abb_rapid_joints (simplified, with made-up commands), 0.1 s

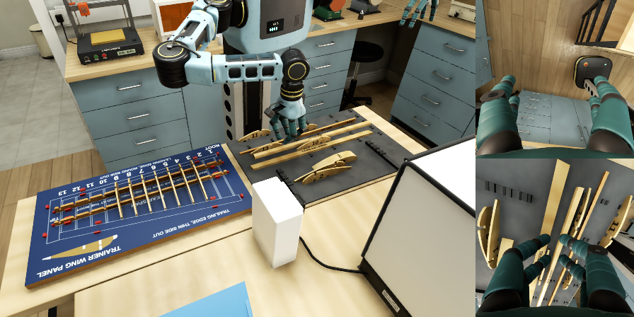R joints 69 59 -79 120 -102 90 55, 402 -205 938, 0 0 -100, -100 -9 0, 12, tips 19 -14 131, 19 14 131, -19 14 131, -19 -14 131. L joints 57 115 -47 112 -73 96 -87, 303 506 1111, 0 0 -100, 0 -100 0, 112, tips 19 66 131, 19 -66 131, -19 -66 131, -19 66 131. Torso joints 731. Base. Camera 931 -715 1482, -64 40 -66, 55 83 -3
T_ROB_R: MoveAbsJ [69.5,58.9,-78.9,120.3,-102.3,89.7,55.4], v10, fine, tool0;
T_ROB_R: g_MoveTo 11.6;
T_ROB_R: Set_thumb [18.9,-13.7,131.1];
T_ROB_R: Set_index [18.6,14.1,131.5];
T_ROB_R: Set_middle [-18.6,13.7,130.9];
T_ROB_R: Set_ring [-18.6,-13.7,130.9];
T_ROB_L: MoveAbsJ [56.6,115.0,-46.5,111.7,-72.8,96.5,-87.2], v10, fine, tool0;
T_ROB_L: g_MoveTo 111.7;
T_ROB_L: Set_thumb [18.6,66.1,131.0];
T_ROB_L: Set_index [18.6,-66.2,131.0];
T_ROB_L: Set_middle [-18.6,-66.2,131.0];
T_ROB_L: Set_ring [-18.6,66.2,131.0];
Set_torso [731.4];
Set_base [0.0,0.0,0.0];

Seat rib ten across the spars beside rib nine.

T_ROB_R: MoveAbsJ [69.9,46.8,-79.0,115.1,-103.8,91.9,70.7], v500, fine, tool0;
T_ROB_R: g_MoveTo 11.3;
T_ROB_R: Set_index [18.6,13.4,131.6];
T_ROB_R: Set_middle [-18.6,13.3,130.9];
T_ROB_R: Set_ring [-18.6,-13.4,130.9];
T_ROB_L: MoveAbsJ [56.7,115.1,-46.6,111.6,-72.7,96.4,-87.2], v10, fine, tool0;
Set_base [-0.2,-0.2,0.0];
